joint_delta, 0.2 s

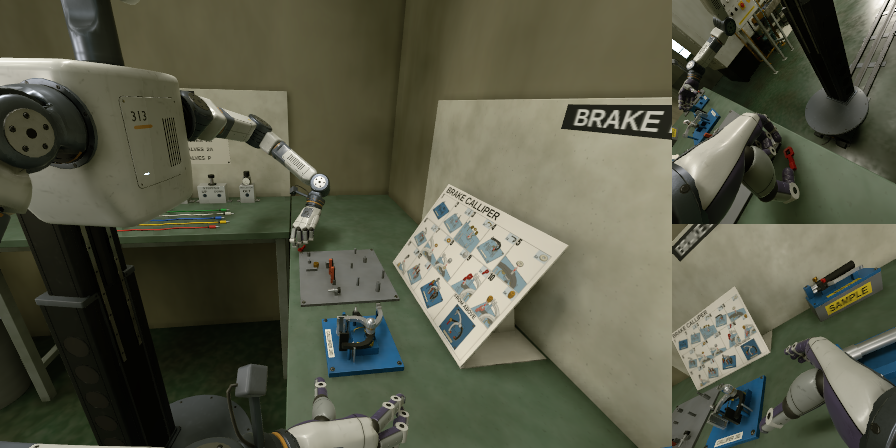R joints -2 40 -4 93 105 -37 5, 538 -264 84, 18 91 -36, 98 -20 0, 96, tips 15 -12 123, 21 106 124, 4 106 125, -13 107 122, -28 104 102. L joints 45 77 -79 99 118 -63 -108, 341 359 8, -1 -2 -100, 35 94 -2, 27, tips 16 -18 106, 16 -76 108, 6 -43 74, -10 -40 66, -21 -39 59. Torso joints 791. Base. Camera 520 -575 474, -6 93 -37, 100 8 2

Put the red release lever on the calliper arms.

Ri500500500r500500500 L496496498499491510500501t501500500i500500499m500500500r500501500l500500500 B500500500
